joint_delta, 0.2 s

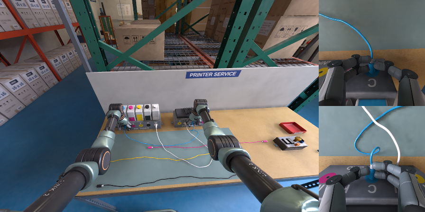R joints 48 6 40 5 -85 -99, 648 -302 909, 6 0 -100, -7 100 0, 4, tips 0 -12 128, 12 9 129, -12 11 130. L joints 44 -1 48 0 -87 -94, 644 228 909, 9 -1 -100, 8 100 0, 5, tips 0 12 128, 12 -9 129, -12 -11 130. Torso joints 819. Base. Camera 124 -5 1589, 75 -5 -66, -6 -100 0

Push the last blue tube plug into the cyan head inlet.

R586496343491579493496t500522483i500482489m500479487 L563500390501554500495t500480483i500517489m500520487 B500500500
